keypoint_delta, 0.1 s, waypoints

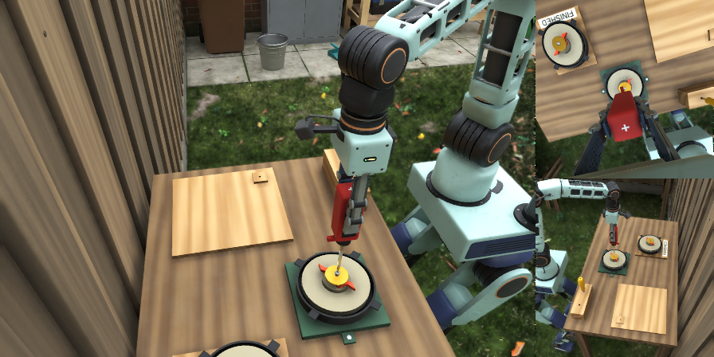R 132 492 486, 0 100 0, -15 0 99, 41. Base. Camera 1603, -1 65 76, 100 1 0

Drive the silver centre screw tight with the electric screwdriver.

R499503501499501511503501488 B500500500
